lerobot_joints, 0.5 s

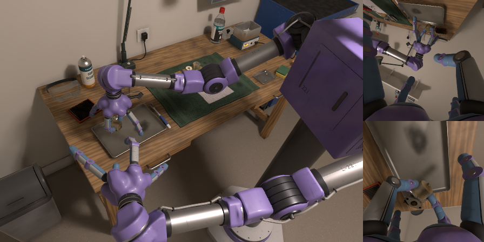R joints 50 6 51 46 -124 -14, 750 -331 104, 3 -2 -100, 60 80 0, 40, tips 0 -31 178, 117 0 176, 0 29 178, -121 0 174. L joints 56 -2 43 -144 113 35, 759 -23 307, -3 -96 -28, 45 24 -86, 80, tips 0 50 179, 146 0 158, 0 -50 179, -146 0 158. Camera 782 438 993, -27 -61 -75, -95 30 10
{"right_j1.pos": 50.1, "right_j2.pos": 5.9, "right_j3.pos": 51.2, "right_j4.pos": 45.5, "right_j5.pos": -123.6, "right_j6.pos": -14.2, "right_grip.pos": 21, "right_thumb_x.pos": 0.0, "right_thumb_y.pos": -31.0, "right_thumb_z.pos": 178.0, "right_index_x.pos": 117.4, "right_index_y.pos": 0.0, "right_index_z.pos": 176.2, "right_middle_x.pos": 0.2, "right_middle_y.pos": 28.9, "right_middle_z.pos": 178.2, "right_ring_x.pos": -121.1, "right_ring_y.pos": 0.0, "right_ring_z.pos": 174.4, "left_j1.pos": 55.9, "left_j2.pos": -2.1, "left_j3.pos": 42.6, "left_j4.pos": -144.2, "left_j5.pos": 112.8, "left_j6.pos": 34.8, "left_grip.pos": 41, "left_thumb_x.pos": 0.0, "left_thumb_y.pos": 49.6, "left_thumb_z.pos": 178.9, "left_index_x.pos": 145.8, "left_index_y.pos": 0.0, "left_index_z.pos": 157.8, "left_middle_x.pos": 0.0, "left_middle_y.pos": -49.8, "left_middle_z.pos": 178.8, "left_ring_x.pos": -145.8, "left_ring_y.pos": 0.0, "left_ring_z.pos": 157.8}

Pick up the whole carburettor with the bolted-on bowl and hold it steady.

{"right_j1.pos": 40.9, "right_j2.pos": 3.4, "right_j3.pos": 79.2, "right_j4.pos": 58.2, "right_j5.pos": -132.1, "right_j6.pos": -36.4, "right_grip.pos": 13, "right_thumb_x.pos": 0.0, "right_thumb_y.pos": -7.6, "right_thumb_z.pos": 165.1, "right_index_x.pos": 115.6, "right_index_y.pos": 0.0, "right_index_z.pos": 176.5, "right_middle_x.pos": 0.0, "right_middle_y.pos": -5.0, "right_middle_z.pos": 157.1, "right_ring_x.pos": -117.3, "right_ring_y.pos": 0.0, "right_ring_z.pos": 176.2, "left_j1.pos": 55.8, "left_j2.pos": -2.1, "left_j3.pos": 42.8, "left_j4.pos": -144.2, "left_j5.pos": 112.8, "left_j6.pos": 34.9, "left_grip.pos": 41, "left_thumb_x.pos": 0.0, "left_thumb_y.pos": 49.4, "left_thumb_z.pos": 178.9, "left_index_x.pos": 146.0, "left_index_y.pos": 0.0, "left_index_z.pos": 158.1, "left_middle_x.pos": 0.0, "left_middle_y.pos": -49.4, "left_middle_z.pos": 179.2, "left_ring_x.pos": -146.0, "left_ring_y.pos": 0.0, "left_ring_z.pos": 158.1}
